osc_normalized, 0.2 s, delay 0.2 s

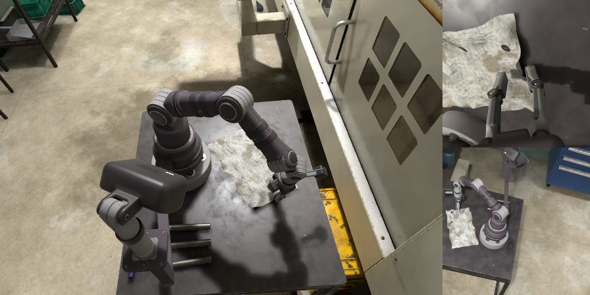R 253 -118 27, -10 24 -97, 38 -89 -26, 26. Camera 128 -486 732, -1 60 -80, 100 -6 -6

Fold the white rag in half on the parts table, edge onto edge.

[0.000, 0.000, 0.000, 0.000, 0.000, 0.000, 0.34]
